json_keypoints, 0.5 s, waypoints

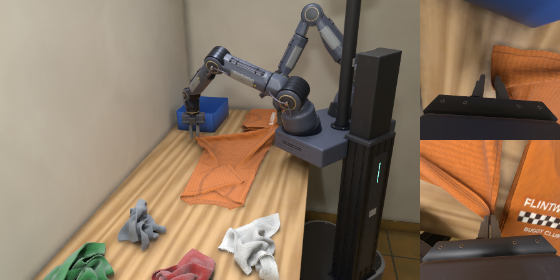R 334 14 92, 0 0 -100, 87 -50 0, 3. L 570 372 38, 0 0 -100, -64 -77 0, 22. Base. Camera -960 1239 809, 77 -48 -41, -55 -83 -5
{"right": {"points": [334.3, 14.1, 211.6, 324.2, 20.0, 91.6, 343.9, 8.6, 91.6]}, "left": {"points": [570.3, 372.3, 157.7, 556.7, 356.4, 37.8, 583.3, 388.5, 37.7]}, "base": [0.0, 0.0, 0.000]}

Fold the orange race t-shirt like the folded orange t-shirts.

{"right": {"points": [334.3, 14.0, 212.0, 325.4, 19.1, 92.0, 342.7, 9.2, 92.0]}, "left": {"points": [565.4, 376.8, 194.1, 554.1, 346.3, 75.0, 593.2, 388.6, 74.4]}, "base": [0.2, 0.0, 0.000]}
